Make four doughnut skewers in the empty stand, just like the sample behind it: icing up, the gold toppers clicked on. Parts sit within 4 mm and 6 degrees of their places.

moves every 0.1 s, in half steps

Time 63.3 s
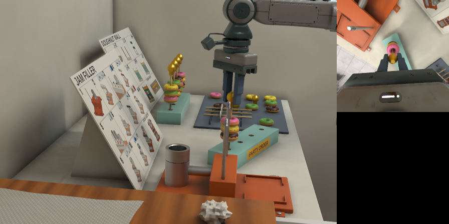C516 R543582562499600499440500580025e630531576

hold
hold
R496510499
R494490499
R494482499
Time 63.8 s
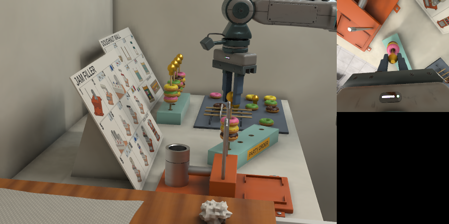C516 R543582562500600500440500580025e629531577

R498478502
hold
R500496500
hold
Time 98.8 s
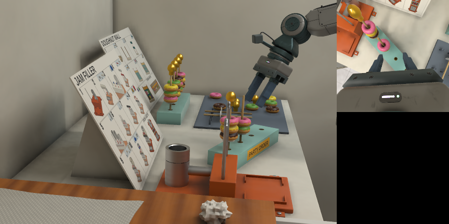C516 R561588592453587483465500594056e667514571

R515484608500486500506e464450545
R519488608500488500500e460454546
R521494609500488500500e458458548
R525498607500486500500e455462552
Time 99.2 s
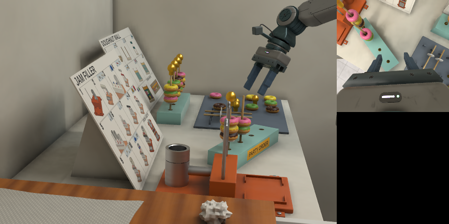C516 R565586614455586478456500590062e659504581

R529504608502486498500e453464553
R534510605502488498500e451468555
R538514603500490500500e448472558
R540520602500490500500e445476562
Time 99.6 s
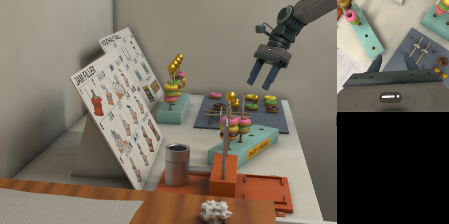C516 R571587633457586474449500586062e649497593

R543524600500488498500e441480565
R545526598500490498500e438484569
R547528597500490500500e438490573
R549530595502490500500e435496577
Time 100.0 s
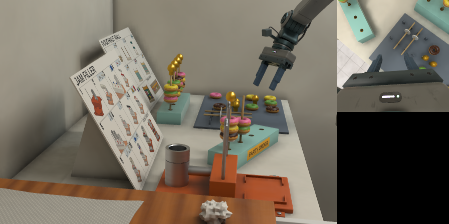C516 R581593657459586470442500581062e636493608

R548530595502490498500e432504582
R546532594500490498500e429510588
R546536592500490498500e431520590
R538546577500492500500e432530582
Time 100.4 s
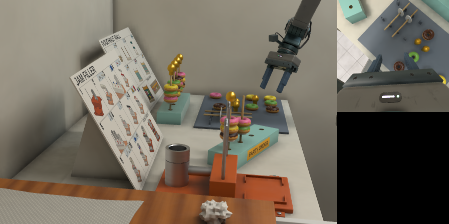C516 R591599676461586468436500577062e622495626

R529554557500494500500
R515550533
R506538515
R502520502
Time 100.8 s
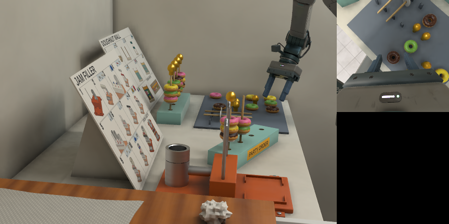C516 R594609684462586466434500575062e612502637

hold
hold
hold
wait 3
R500512500
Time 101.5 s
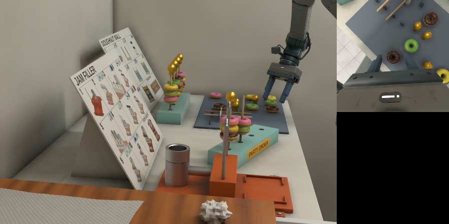C516 R594610684462586467434500575062e611502637

R498524498
R498534498
R498534498e475528504
R500530500
